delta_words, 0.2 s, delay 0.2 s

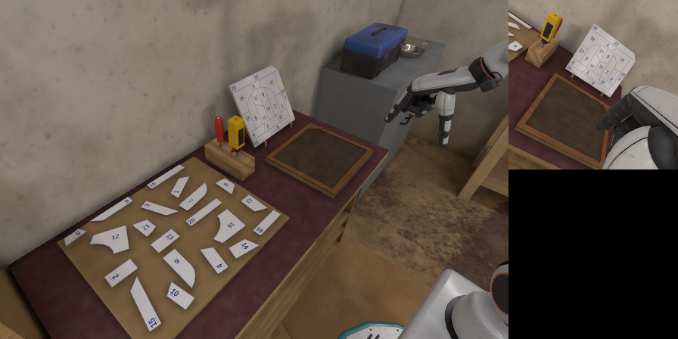R 457 467 693, 0 100 0, -68 0 74, 97, tips 21 -16 175, 22 143 178, 9 62 106, -14 57 94, -30 55 85. Base. Camera 744, 1 67 74, 100 -1 0

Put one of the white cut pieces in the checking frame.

R down 44 open 1t500500500i500505498m500500499r500500500l501500499
